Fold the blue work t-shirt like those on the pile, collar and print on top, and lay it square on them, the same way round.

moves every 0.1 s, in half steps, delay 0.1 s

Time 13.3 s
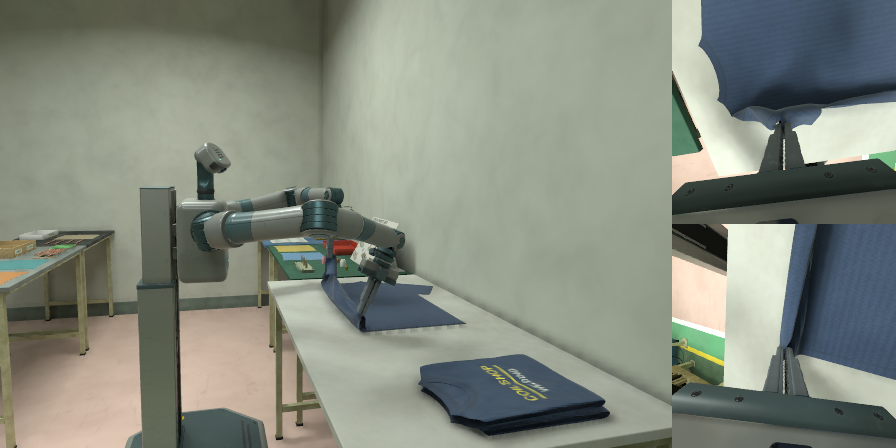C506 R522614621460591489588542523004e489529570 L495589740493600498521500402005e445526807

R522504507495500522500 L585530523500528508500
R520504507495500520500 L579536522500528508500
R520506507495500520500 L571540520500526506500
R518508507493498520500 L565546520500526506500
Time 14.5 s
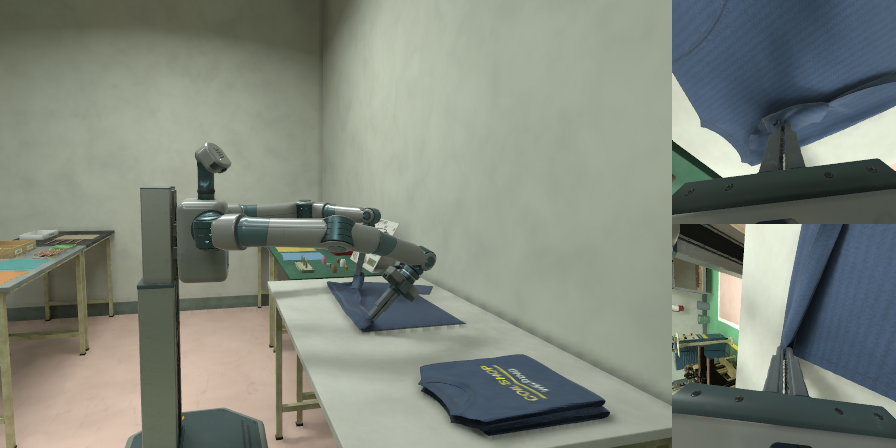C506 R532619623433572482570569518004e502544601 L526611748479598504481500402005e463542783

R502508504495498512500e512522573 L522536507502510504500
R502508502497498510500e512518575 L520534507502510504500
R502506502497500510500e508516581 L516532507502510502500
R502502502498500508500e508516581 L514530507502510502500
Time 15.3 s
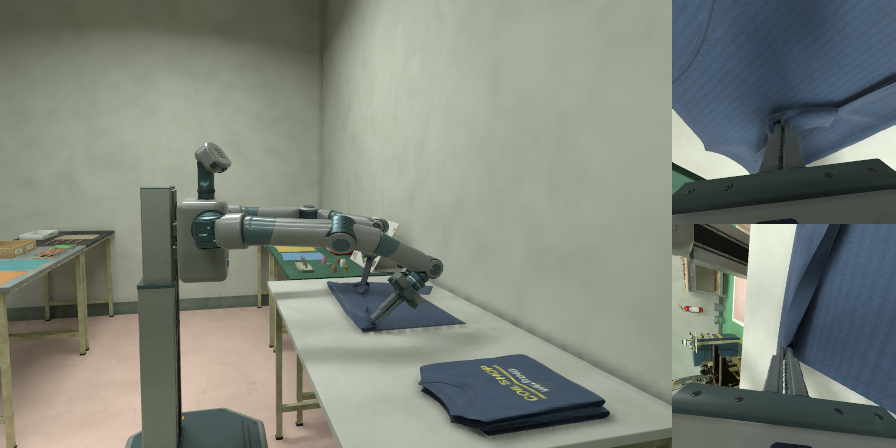C506 R533621624427565480563576517004e504546617 L531621749476597507472500404005e467547774

hold
hold
hold
hold
hold
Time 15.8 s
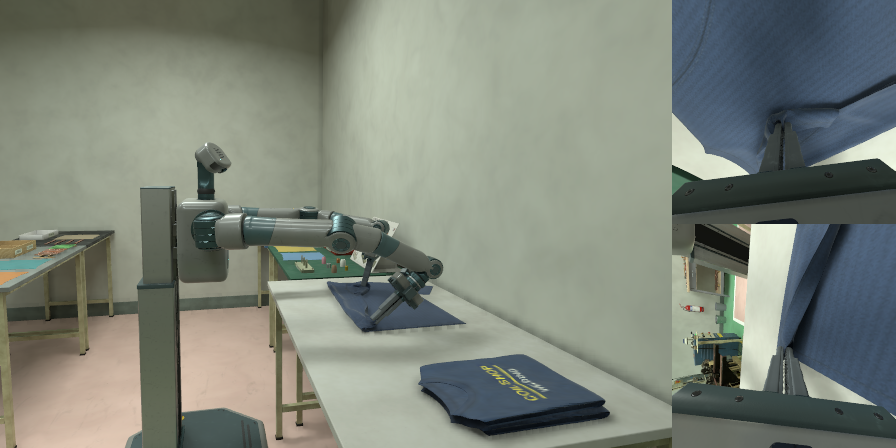C506 R533621624427565480563576517004e504546619 L532621749476597508471500404005e467548772

R492498500
hold
hold
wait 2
L490488499500498500500
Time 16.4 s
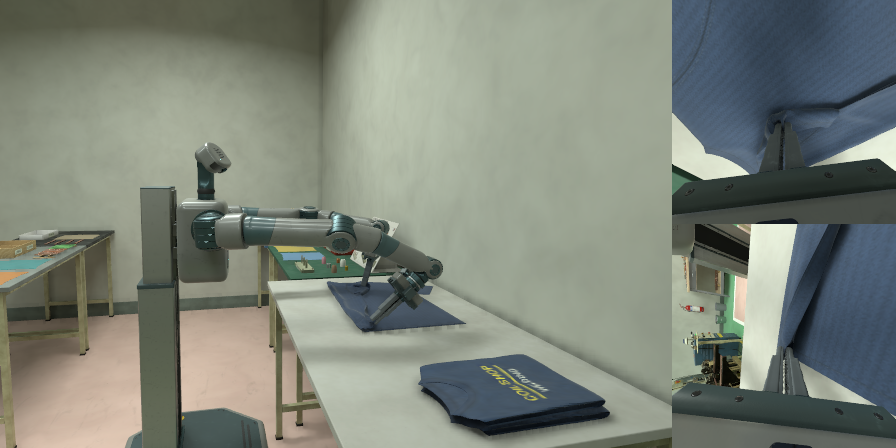C506 R533621624427565480563576517004e504546618 L532621749476597508471500404005e467548773

L482480499500496500500
L476470499500494500500
L470464496498492500500
L466460496498492500500
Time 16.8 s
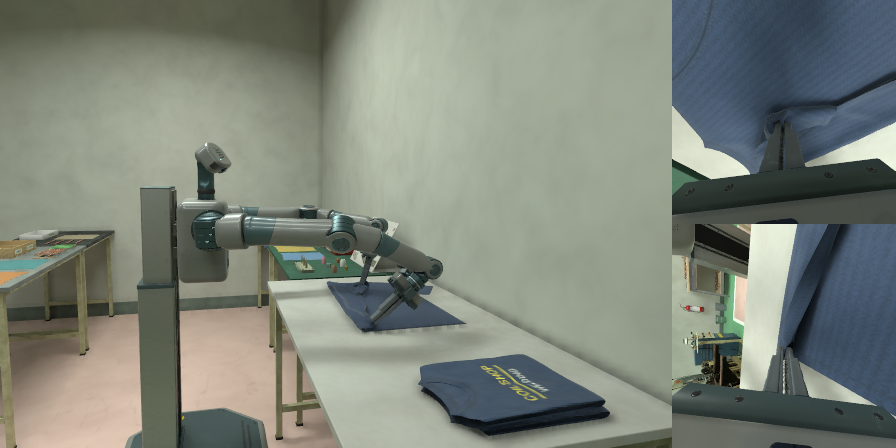C506 R533621624427565480563576517004e504546618 L529619749476597507473501404005e467546775

L464458496498490500500
L460458496500490502500
L458456496500490502500
L454456493500490502500
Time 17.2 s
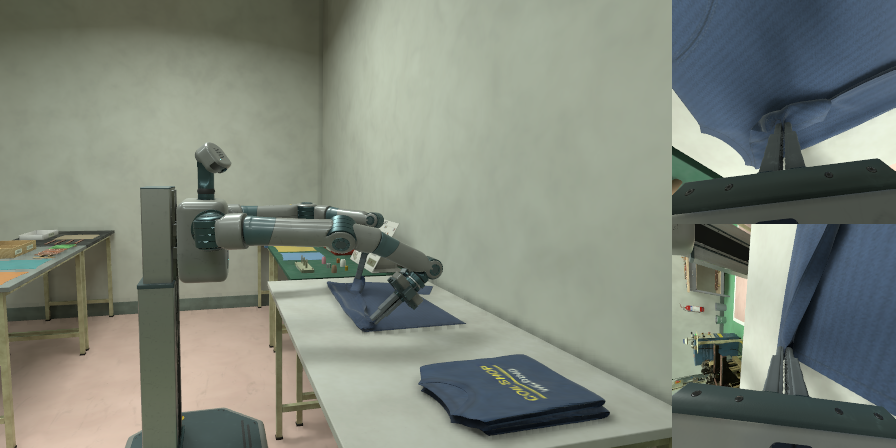C506 R533621624427565480563576517004e504546618 L524612748475597506479500402005e464543781

L452454493500488500500e482474533
L448456493500488500500
L444456495500486500500
L438456493498486502500
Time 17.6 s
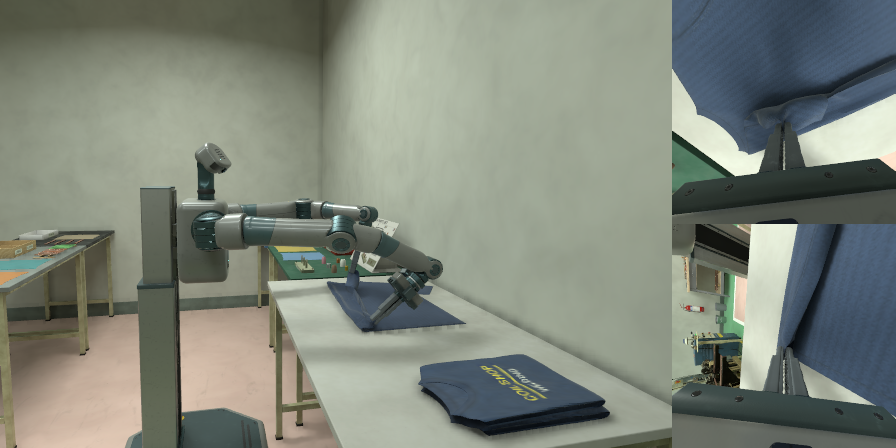C506 R533621624427565480563576517004e504546618 L516605747475597504486501401005e460538789

L432454492498486502500
L422456490498484502500
L416456489500484502500
L416458489500482502500e468480544
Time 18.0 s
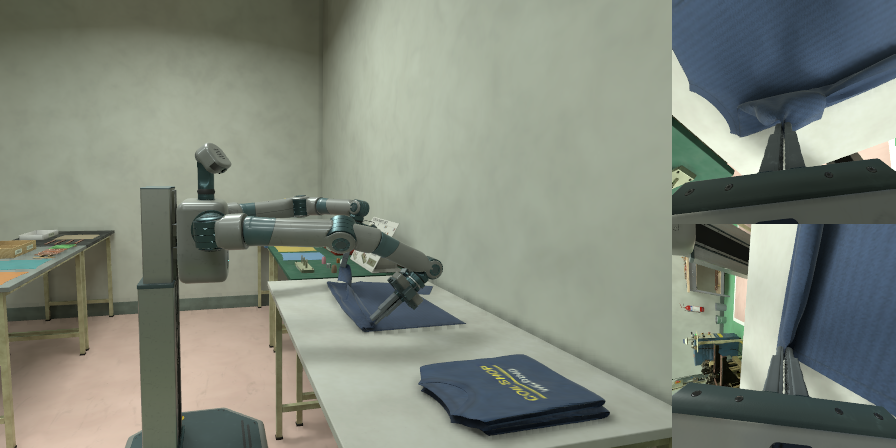C506 R533621624427565480563576517004e504546618 L507599746475597502493500400005e456536795

L422462490500484502500e470480538
L438472493500484502500e476484529
L458484496500488504500
L486504503500496506500
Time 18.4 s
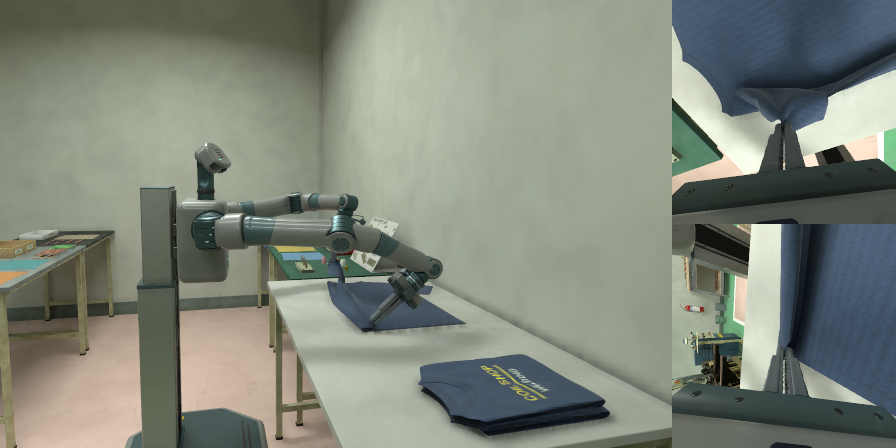C506 R532621624427565480563576517004e504546618 L495593744474597500502500400005e450532803

L512524509500504508500
L533544514499510512500
L547556517499512512500
L551562517499512512500e537524450
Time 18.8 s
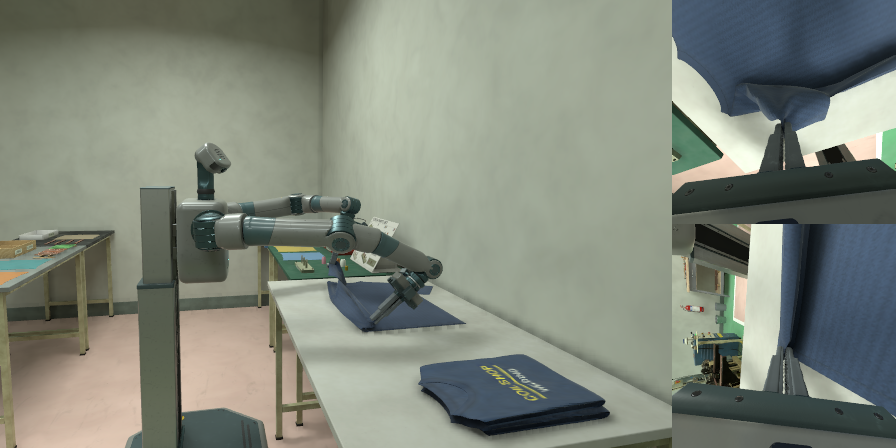C506 R533621624427565480563576517004e504546618 L498599746469595500499500400005e453536800

L549560517502512508500e537512446
L545554515502510506500
L541550512502510506500
L539548512502508506500
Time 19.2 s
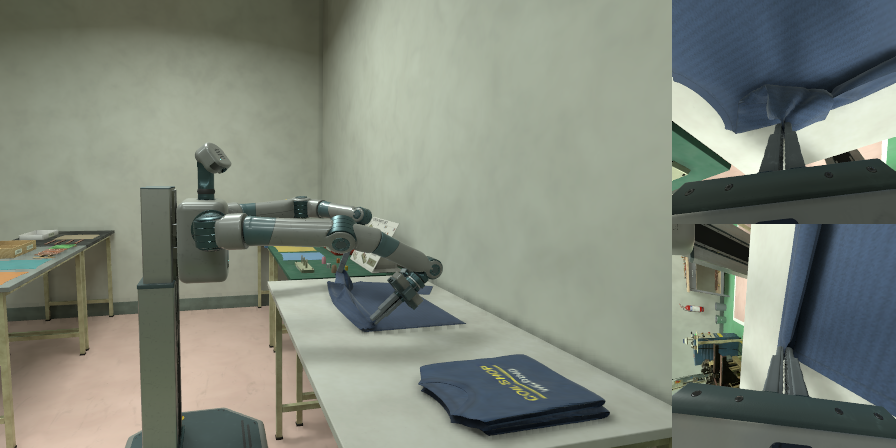C506 R533621624427565480563576517004e504546618 L506608748464593502493500400005e458538792

L538546510502508506500
L534544510502508504500
L532542510502508504500
L528538510502508504500
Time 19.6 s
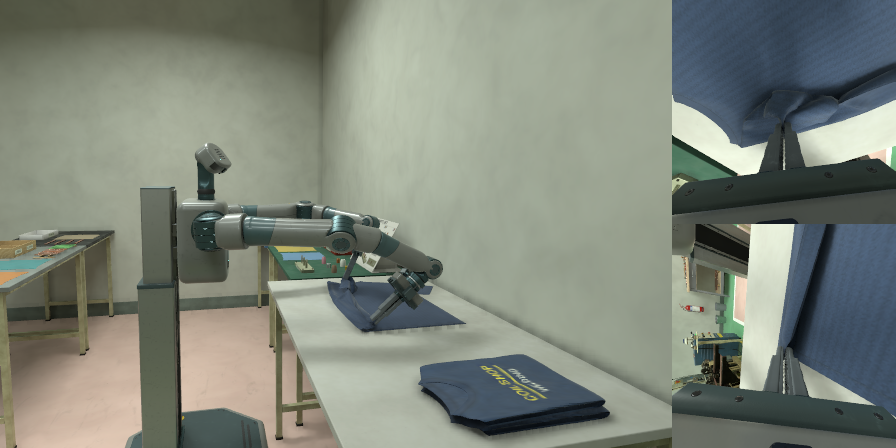C506 R533621624427565480563576517004e504546618 L512616750460592504489500401005e462543785

L528534510500508504500
L524532507
L520528507500506502500
L512518505
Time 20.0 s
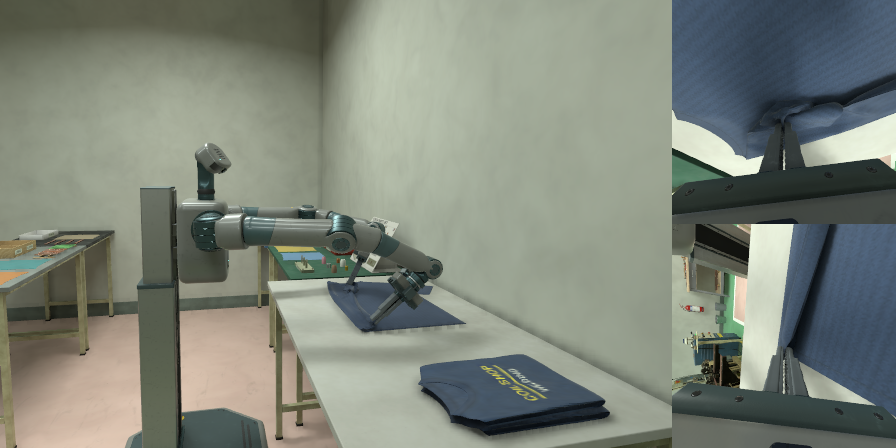C506 R533621624427565480563576517004e504546618 L517621751458591505485499401005e465548778

L506510502
hold
hold
hold
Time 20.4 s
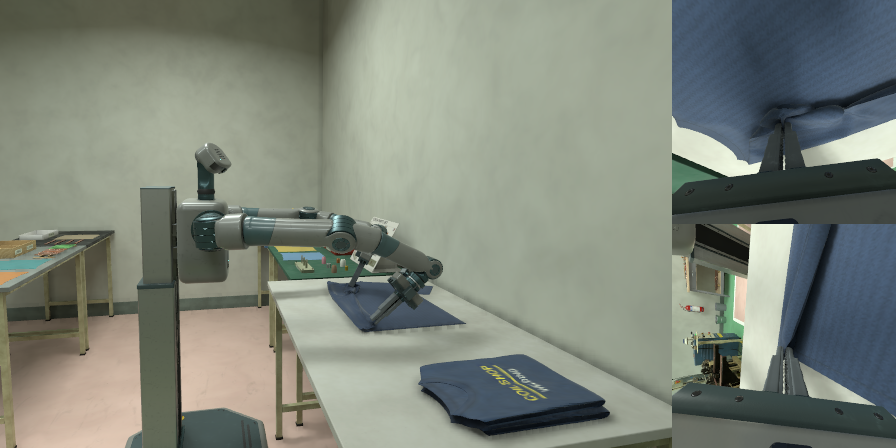C506 R533621624427565480563576517004e504546618 L518622751458591506484499401005e466549776

R492494500500502498500 L490484497502496498500
R490490499502502494500 L484470495500494494500
R488484497503500490500e494462464 L476454493500490492500e486468535
R484480497503500486500e495456452 L470446490498488492500e484462543
R484480497503500486500e489456447 L467440488498486492500
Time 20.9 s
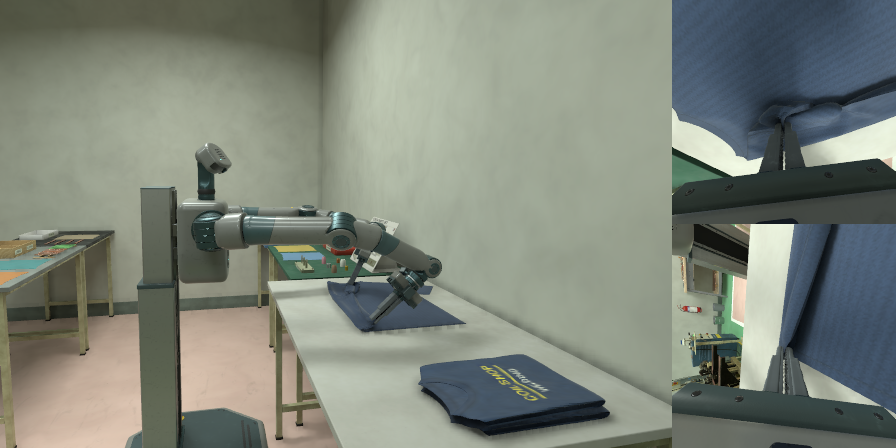C506 R532620624428567481564574517004e504542615 L516619751460591506487500401005e465546780

R484480497505500484500e489456445 L463438486499486490500
R484482497505500484500e485460443 L459438484499484490500
R482480499505500482500e483460439 L455438481499484488500
R478482497505500482500e481462439 L449436479499480488500
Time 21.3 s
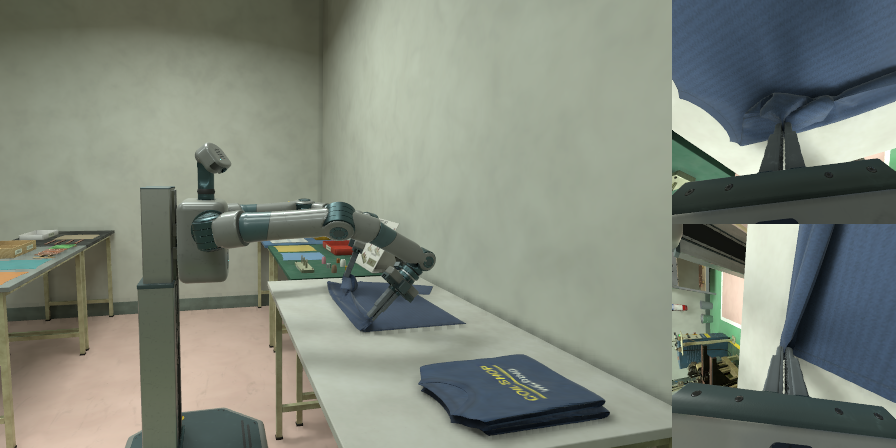C506 R530618623435574482571568519004e501531602 L510609748466594502496501400005e459537791

R478482497507500480500e478462435 L443436477499478486500
R476484495507502480500e480472435 L439434477501474484500
R476486497507502480500e474474432 L435436474501470482500
R474488495505500480500e474480434 L431440472501468482500
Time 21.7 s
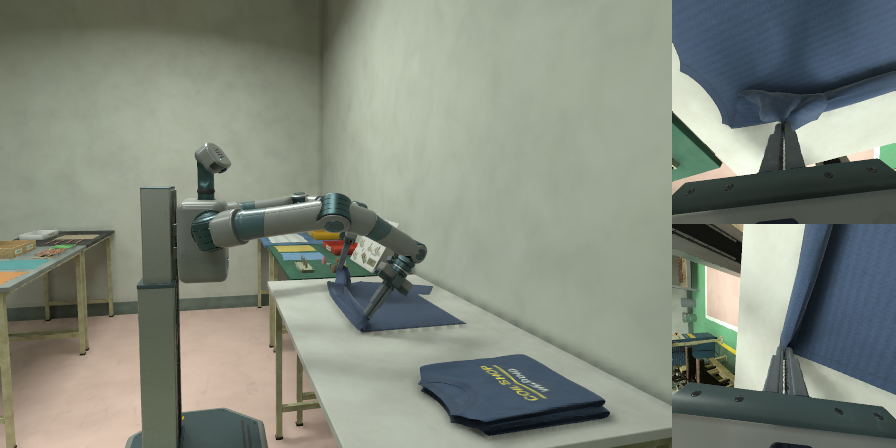C506 R527615622442580484577560521004e498526594 L503600745473596499506501400005e454532798

R472488494505500480500e472486432 L427448472501468482500
R472490494505500480500e471488436 L425460472501470484500
R474492495505500480500e471492438 L423474472503470484500
R474496495505500480500e473498442 L425488472503472486500
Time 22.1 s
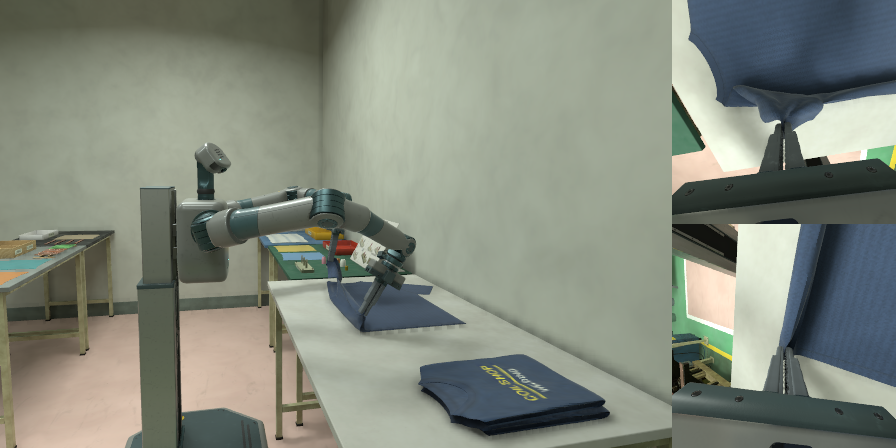C506 R523614621451586486583551522004e493523582 L493592741483599497523501403005e446525806

R476500495505500482500e471502442 L425498474505474486500
R476502497507500482500e475510447 L427508474505476488500
R478504497507500484500e475514449 L429512476505476488500
R478506497505500484500e476512455 L431518476503478490500
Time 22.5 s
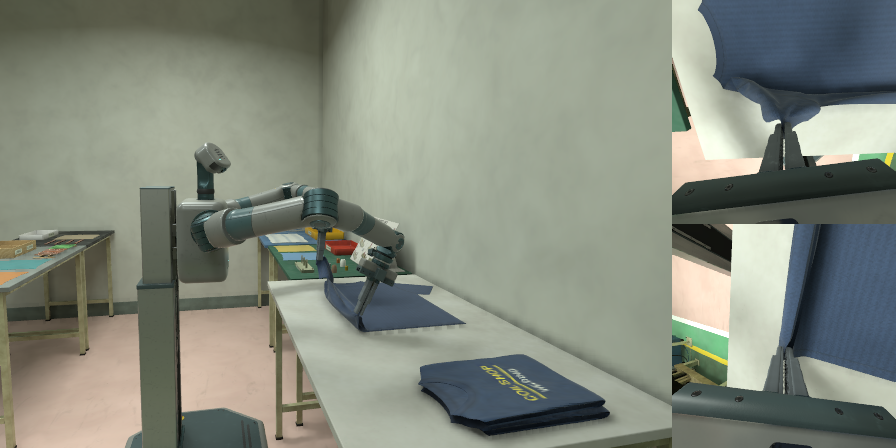C506 R519614620461592489588540524004e487523570 L480591736493600498538501408005e440520810

R480506495505500484500e478514459 L435520478503480490500
R482506497503500486500e482516465 L441524481502482492500
R484506497503500488500e484522467 L451522485502484492500
R488504499 L464516490
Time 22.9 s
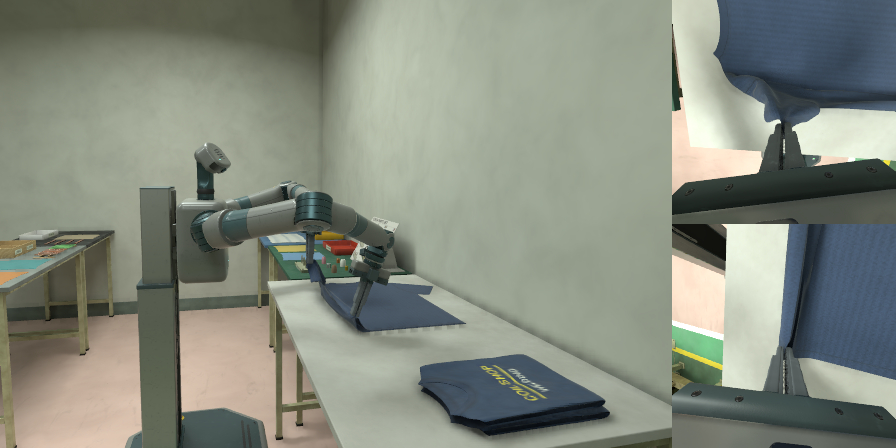C506 R517615620468594491591533525004e484524565 L471594733498600499548500412005e439520811

hold
hold
L496500500
hold
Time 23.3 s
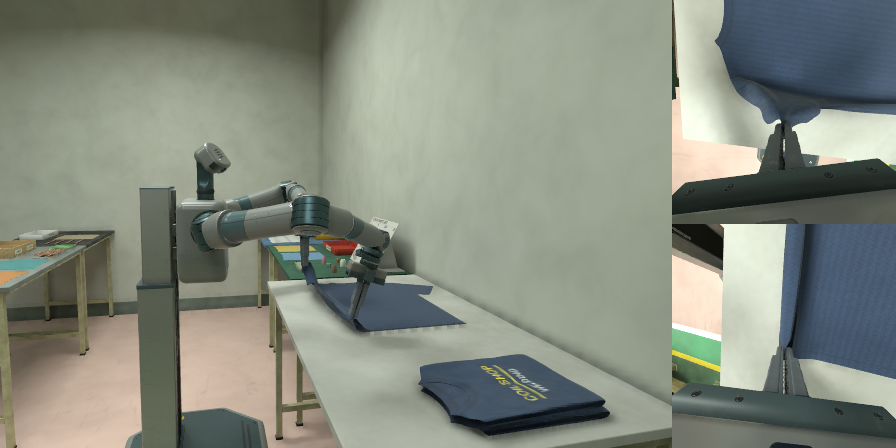C506 R515616620471595492592530525004e483526562 L467596731501600500551500414005e439519811

hold
hold
hold
R500498500
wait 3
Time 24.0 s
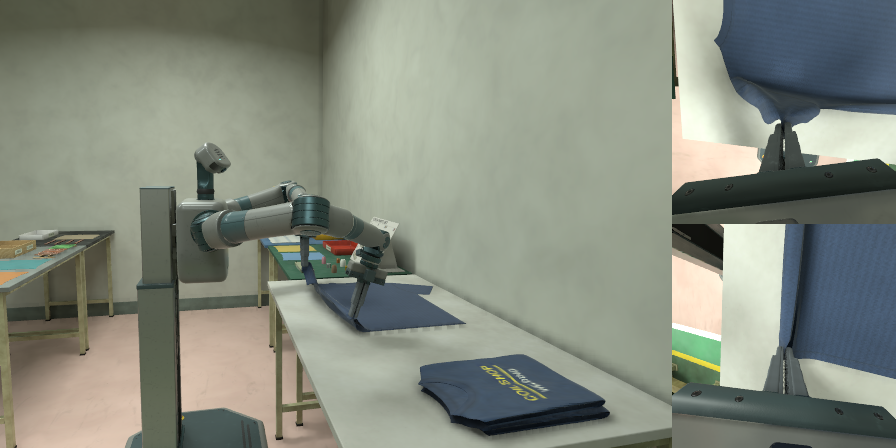C506 R516616619471595492592530525004e483526562 L467596731500600500551500414005e439520811

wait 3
R502496502500500502500 L506494506500502502500
R504494502500500504500 L515490511498506504500
R506490502498500506500 L525486517498510506500
R508490502498500508500 L531484522496512508500
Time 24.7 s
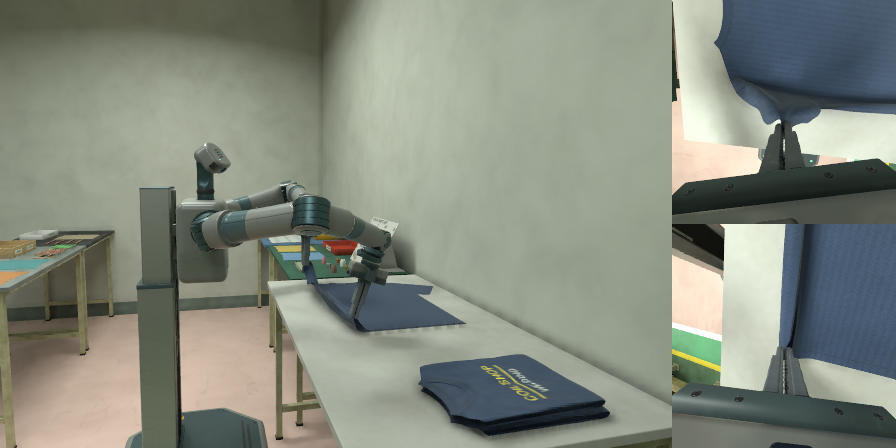C506 R516616620469595492592532525004e484526563 L468596732499600499550500413005e439520811

R510490503495500510500 L535482524496512508500
R512490505497500512500 L537484524495514510500
R512492505495500514500 L541486524495516510500
R514494505495500514500 L545492527495518512500
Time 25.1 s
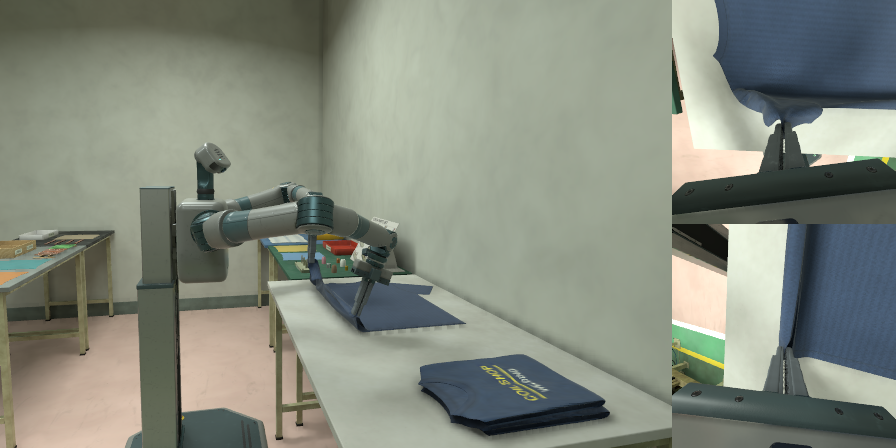C506 R518614620463592490589538524004e487526568 L475593736493600497542500409005e439522812

R516496503495500514500 L547494527495518512500
R516498505495500516500 L549498527495520514500
R516498505495500518500 L551500527495522514500
R518498505495500518500 L553504527495524514500
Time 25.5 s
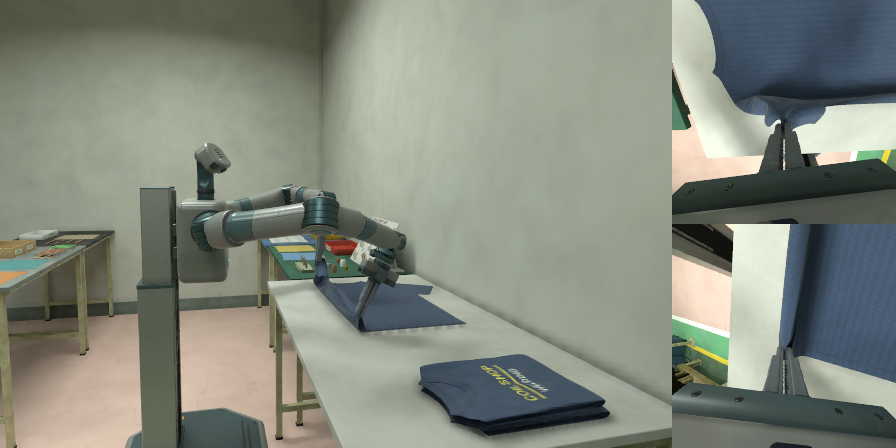C506 R521614621456589488586545523004e490528572 L482592739486599495534500406005e440524812

R520498507495500518500 L555506527495524514500
R520500507495500518500 L555510527497524514500
R520502507493500518500 L555520527497522514500
R522506505493500518500 L557530525499522514500
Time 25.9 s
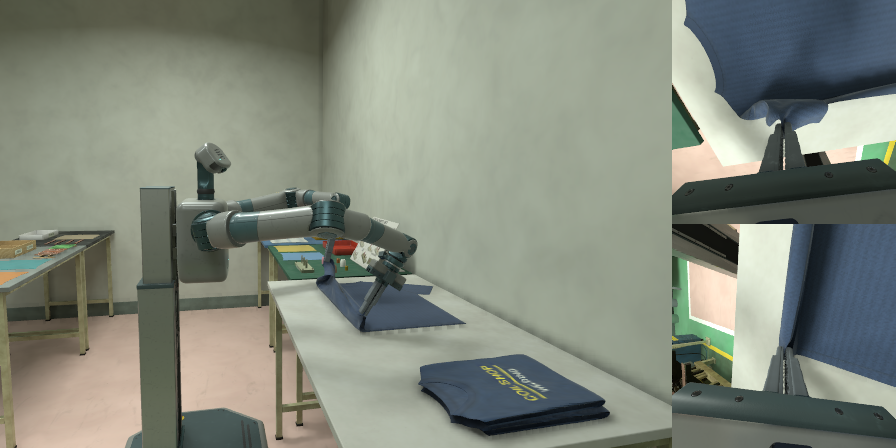C506 R525614622446583486580556521004e495531583 L492594744476597495520500402005e446528806

R522510505493498518500 L557542525499522514500e545532450
R522512507495498518500 L555550523499522512500e547536447
R520514507495498516500 L553554521499522512500e547538443
R518512507495500516500 L549554519499520512500e545542440
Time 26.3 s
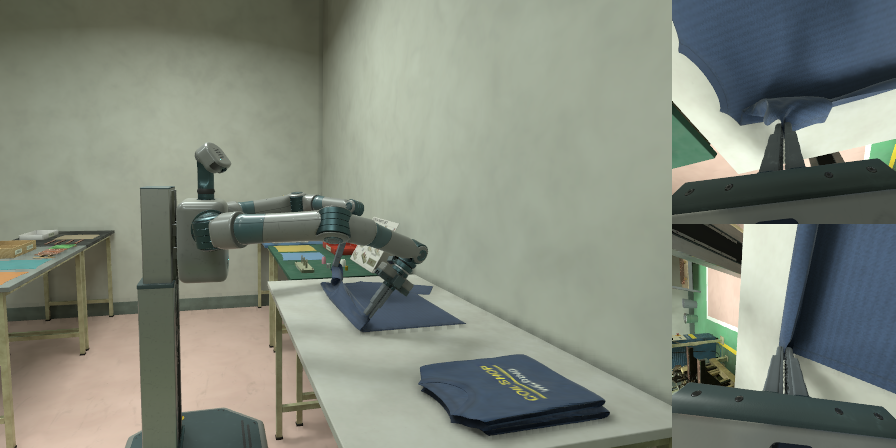C506 R528616622439578484575563520004e499535590 L500600747469595497509500400005e452532801

R514512505495500514500 L547554519501518512500e544540436
R512512505495500514500 L545554517501518510500
R510512505495500514500 L543554514501516510500
R510514505495500512500e516542577 L539554514502516508500
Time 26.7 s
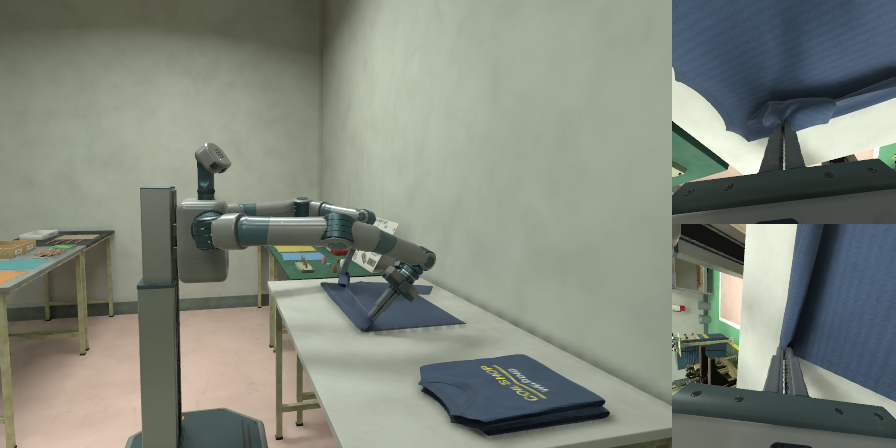C506 R531619623432571482569570518004e502543602 L509610750461592501498500400005e460540789

R506514504497500512500 L535552514502514508500
R506512504497498510500e511524591 L531552512502512508500
R502510502498498508500e507522589 L528546510502510506500e523534447
R502506502496498506500e506518580 L524542507502510506500
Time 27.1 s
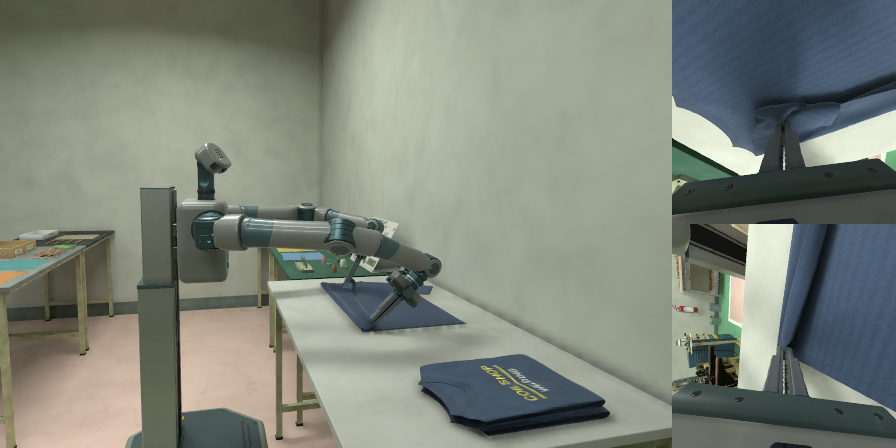C506 R532621624428567481565574518004e503547610 L515618752457590503492500400005e464545782

L516528507
R498500502
R496498500500500500500
hold
